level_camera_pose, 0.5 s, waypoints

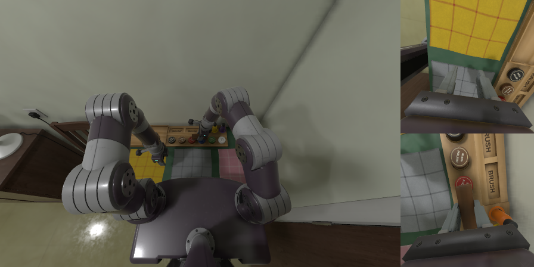R -3 763 458, -26 96 7, -2 -7 100, 33. L -210 736 285, 1 100 -1, 0 1 100, 45. Base. Head 0 58. Camera 849, 0 85 53, 100 0 0
R499691364474596507498493600033 L447684321501600499500501600045 B500500500 E500500

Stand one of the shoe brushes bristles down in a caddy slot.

R465691380474596510500489599028
